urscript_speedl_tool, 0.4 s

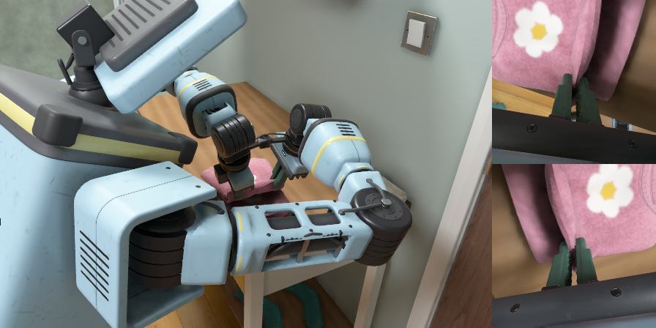R 79 575 855, -30 93 23, -40 -34 85, 8. L -18 575 810, 3 92 38, 38 34 -86, 7. Base. Camera 659, 0 52 85, 100 -1 0

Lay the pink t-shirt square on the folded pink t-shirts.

speedl(in_tool([-0.005, -0.062, 0.030, 0.00, 0.00, 0.00]), a=5) # right
rq_move(239) # right
speedl(in_tool([-0.005, 0.064, 0.028, 0.00, 0.00, 0.00]), a=5) # left
rq_move(240) # left
set_base([0.000, 0.000, 0.000])
